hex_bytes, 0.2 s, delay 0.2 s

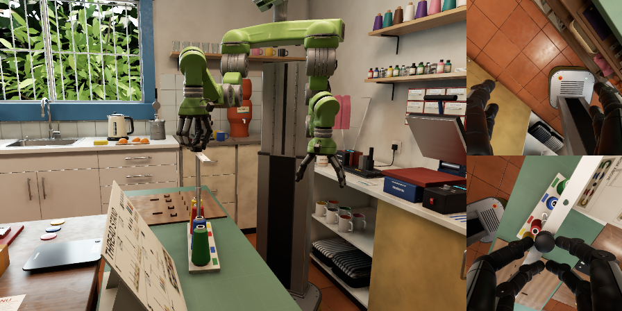R -121 150 972, 0 100 0, -69 0 -72, 28, tips 19 -21 146, 18 22 146, -18 9 146, -18 -7 145. L 301 277 1039, 0 100 0, -88 0 48, 126, tips 18 74 147, 18 -74 147, -18 -74 147, -18 74 147. Base. Camera 484, 0 18 98, 100 -1 0

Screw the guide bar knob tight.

81185B8067F87FF310AD580081A8018007E97F980081D7FE8007DC7FE800800800800800800000800800800800800800800800800800800800800800800
